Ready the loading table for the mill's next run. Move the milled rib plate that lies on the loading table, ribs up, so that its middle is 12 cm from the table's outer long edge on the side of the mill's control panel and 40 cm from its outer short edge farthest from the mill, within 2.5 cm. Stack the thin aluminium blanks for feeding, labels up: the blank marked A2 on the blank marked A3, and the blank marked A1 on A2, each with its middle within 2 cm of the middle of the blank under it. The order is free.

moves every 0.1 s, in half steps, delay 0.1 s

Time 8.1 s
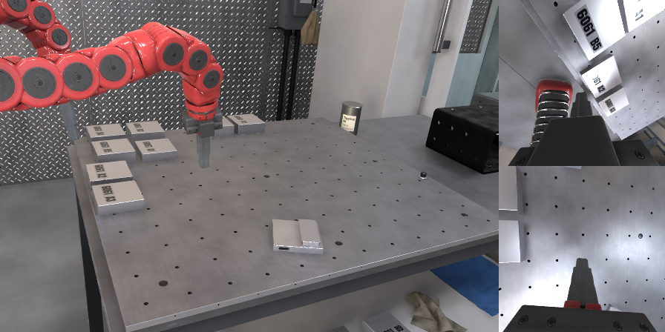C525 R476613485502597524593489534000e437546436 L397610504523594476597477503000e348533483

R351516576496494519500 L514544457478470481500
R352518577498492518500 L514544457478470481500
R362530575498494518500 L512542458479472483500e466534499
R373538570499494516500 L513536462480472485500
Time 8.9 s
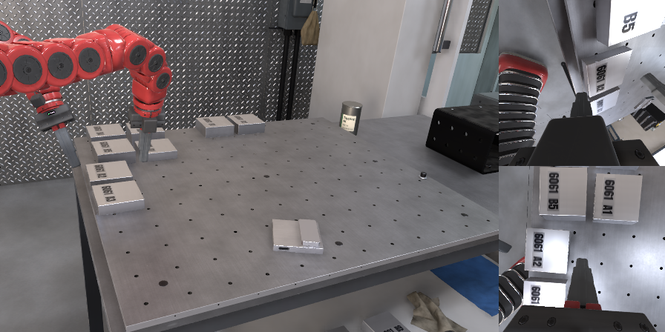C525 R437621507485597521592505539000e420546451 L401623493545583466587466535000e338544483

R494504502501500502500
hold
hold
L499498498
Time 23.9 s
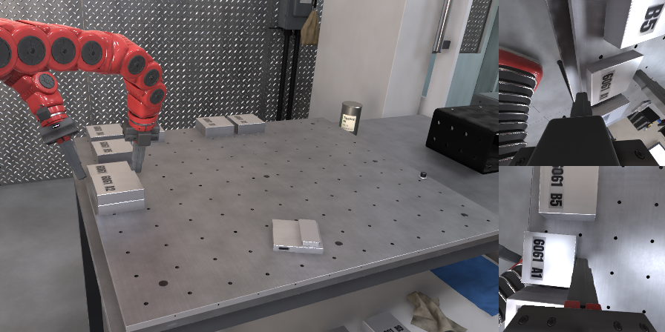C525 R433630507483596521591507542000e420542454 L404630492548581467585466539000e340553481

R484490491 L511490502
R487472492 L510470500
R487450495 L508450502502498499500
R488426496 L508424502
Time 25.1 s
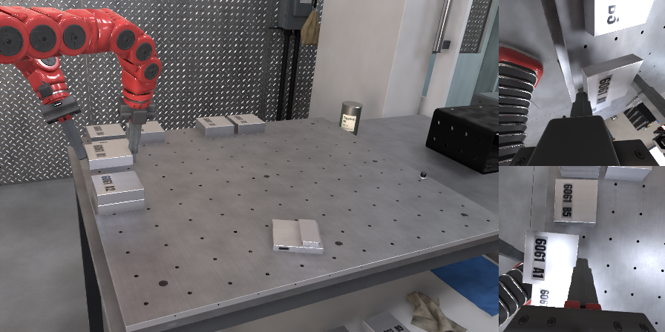C525 R432615506485597521591505541000e414535451 L406616492546582466586468539000e340543482

hold
R489492495 L507490500
R493494486497498507500 L512490489502498499500
R500494471495498511500 L519490475499498503500
R513496445492498517500 L531490450495500511500
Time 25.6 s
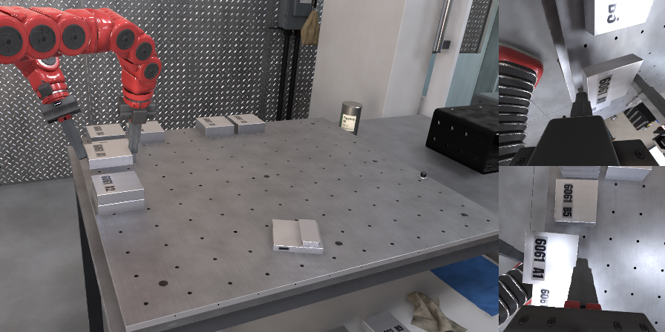C525 R432615505484597521591506541000e414535451 L406616491546582466586468540000e340543482

R523496421490498524500 L544490426492500517500
R533496400487498531500 L554488405490500524500
R539496391487500533500 L559488394489500527500
R538500392487500533500 L555490400488500525500
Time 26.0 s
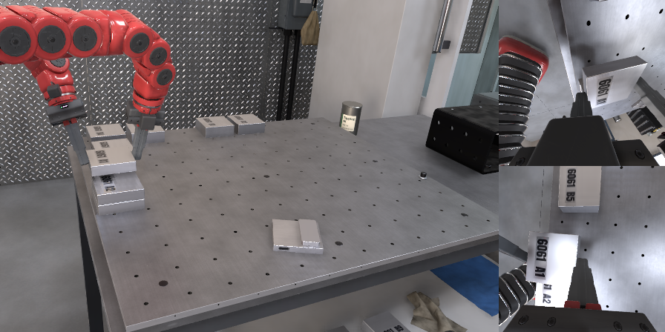C525 R437615495475595516590517541000e421534448 L411615481537584462589479541000e347538479

R531502404486498529500 L548494411490498521500
R519506429490498521500 L536500436493498515500
R507508454493498515500 L525504461
R500508476 L512504482499498503500
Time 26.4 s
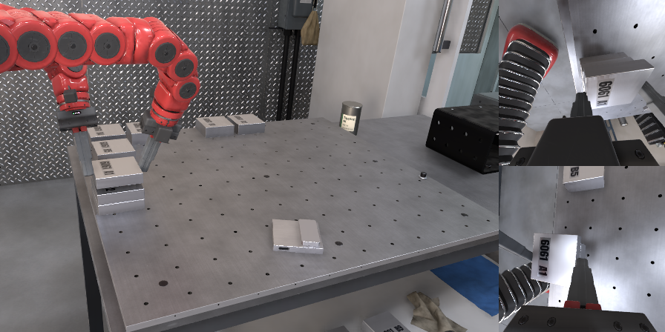C525 R443617482463592511587530539000e433535442 L417616468526586457591493541000e360534473

R498504489 L503502491e493528497
R503500498 L494498495
R509496503 L487496492
R513494505 L482494491
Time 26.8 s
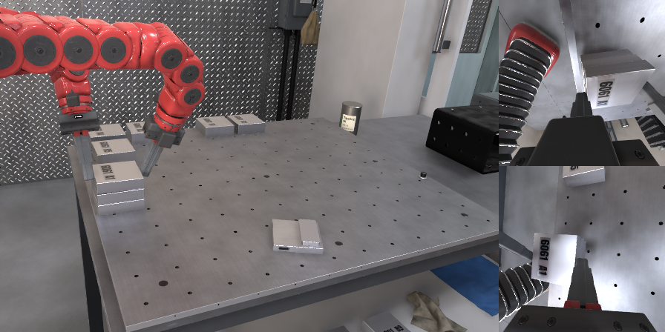C525 R444618480461591510586533539000e436537441 L417617466525586457591494542000e361537472

R516494506499500503500e534498508 L480498489
Re531492506 L484498491
hold
hold
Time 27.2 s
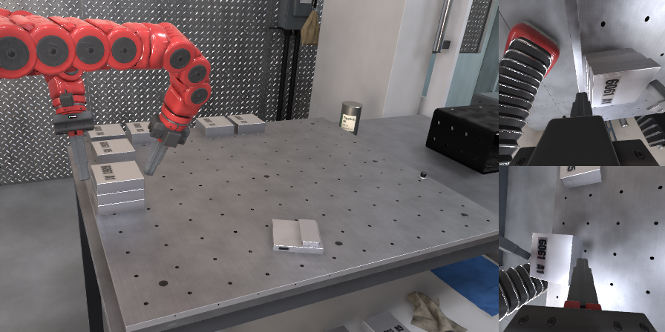C525 R446618481459591509585534539000e440537442 L415616465526586457591493542000e358536471

R499498498 L496498498
hold
hold
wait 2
R499482496 L496482501
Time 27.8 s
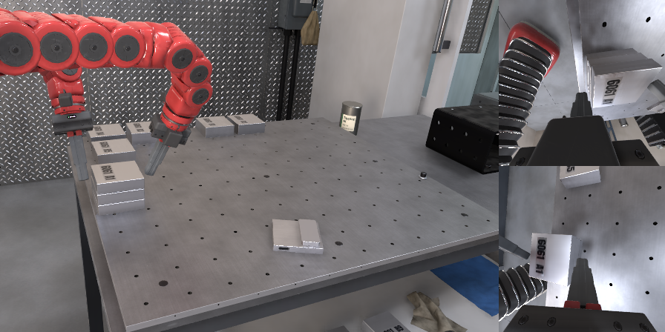C525 R447618481459591510585534539000e442536442 L415617465526586457590493542000e357536471

R506464491500500500540 L492464506e487492506
R524436481500500500540 L479436522e471484515
R543416471500500500540e535440484 L463416538500500500540e457490522
R564406456500500500540e552436474 L445406557500500500540e448482533
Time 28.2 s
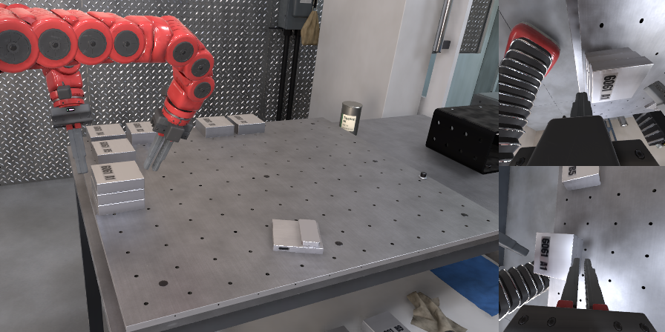C525 R448613480459591510585534539017e442534441 L414611467527586457590493542000e356534471

R579406449500500500540e562440467 L436406570500500500540e446480542
R574420449500500500540e564448466 L439422563500500500540
R559438459500500500528e558452472 L450440551498500501540
R535462474e539466483 L470462530497502499535
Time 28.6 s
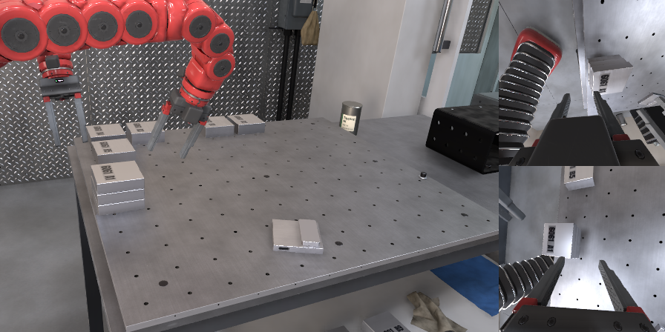C525 R459600474459591510586534539074e449525437 L405599476527587458590493542052e347531476

R518478483e523482491
Re513496498 L492490506
L494496499500500500500
hold
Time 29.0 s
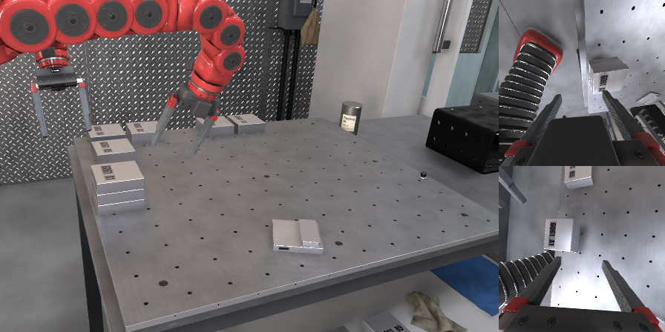C525 R463597471459591510586534539080e453520434 L403595479527586457591493542080e345530478

hold
hold
hold
hold
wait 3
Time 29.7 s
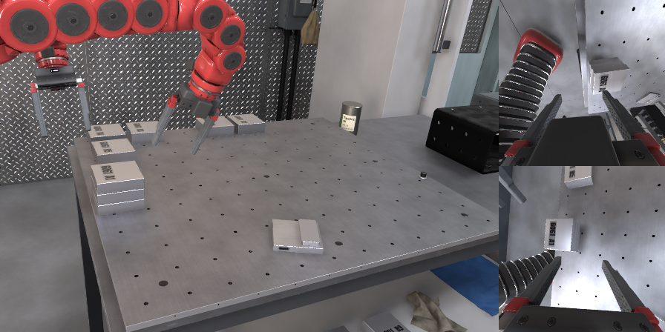C525 R463597471459591510586534539080e454519434 L403595479527586457590493542080e345530478

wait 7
R497496499
hold
hold
hold
hold
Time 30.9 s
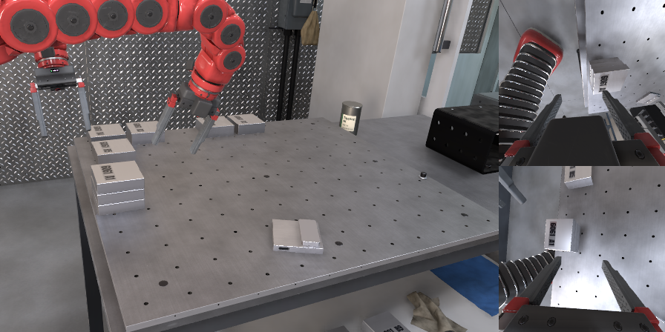C525 R463596471459591510586534539080e454519434 L402595479527586457590493542080e345530478

done
